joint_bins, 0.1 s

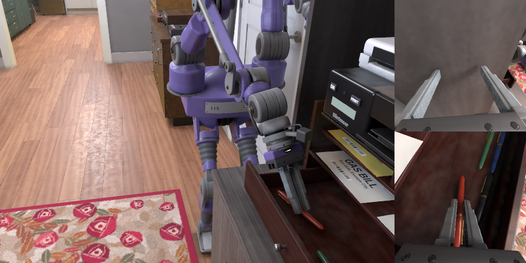R joints -6 45 111 10 46 167, 716 -60 802, 56 20 -81, 27 -96 -5, 12. L joints -5 -29 99 -8 13 -172, 442 139 1085, 93 -6 -37, -6 -100 0, 80. Torso joints 256. Camera 1251 -408 1296, -87 18 -46, 20 98 1

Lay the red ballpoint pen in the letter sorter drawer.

128 129 129 128 128 128 76 128 128 128 128 128 128 255 128
